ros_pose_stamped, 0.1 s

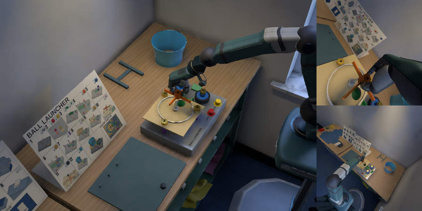R 601 106 1053, 0 -2 -100, 98 20 0, 12, tips 16 27 124, 15 64 125, 6 45 62. Base. Camera 190 1210 2249, 28 -62 -74, -91 -42 0
pose: {position: {x: 0.6011, y: 0.1057, z: 1.0525}, orientation: {x: 0.634, y: 0.773, z: -0.008, w: 0.009}}
gripper: {position: 0.0123}
thumb: {thumb_x: 0.0156, thumb_y: 0.0269, thumb_z: 0.1244}
index: {index_x: 0.0151, index_y: 0.0639, index_z: 0.1250}
middle: {middle_x: 0.0062, middle_y: 0.0445, middle_z: 0.0624}
base: {forward: 0.0000, left: 0.0000, turn_left: 0.000}

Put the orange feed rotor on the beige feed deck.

pose: {position: {x: 0.6027, y: 0.1167, z: 1.0438}, orientation: {x: 0.629, y: 0.778, z: -0.004, w: 0.006}}
gripper: {position: 0.0000}
thumb: {thumb_x: 0.0170, thumb_y: 0.0429, thumb_z: 0.1203}
index: {index_x: 0.0176, index_y: 0.0495, index_z: 0.1204}
middle: {middle_x: 0.0062, middle_y: 0.0446, middle_z: 0.0623}
